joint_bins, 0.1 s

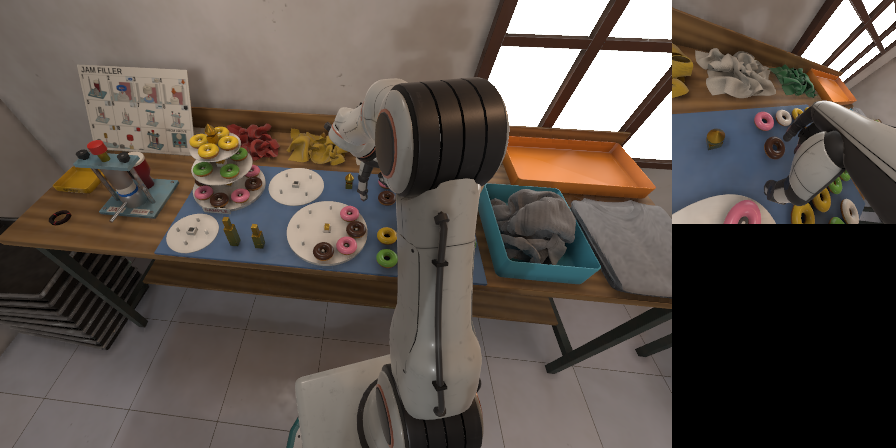R joints 4 23 103 -61 56 80, 650 -147 89, -2 1 -100, 36 -93 -2, 56, tips 21 13 176, 22 120 178, 9 62 105, -14 57 94, -30 56 84. Torso joints 463. Base. Camera 17 138 726, 63 -15 -76, -23 -97 0

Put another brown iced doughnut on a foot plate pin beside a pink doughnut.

132 132 125 129 124 125 104 128 128 128 128 128 128 128 128 128 128 128 128 128 128 128 128 128 128 128
